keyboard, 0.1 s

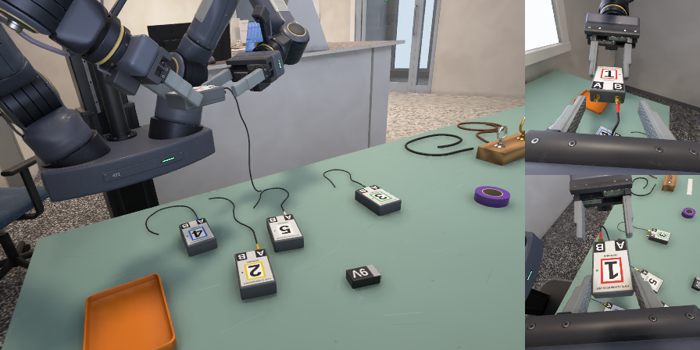R -140 84 540, 49 66 56, 75 0 -66, 54. L -82 87 618, -64 26 -72, -75 1 67, 74. Camera 362, -4 40 92, 100 9 0

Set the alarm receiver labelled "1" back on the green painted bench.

R> x10 L> a2 r1 s5 i3 l2
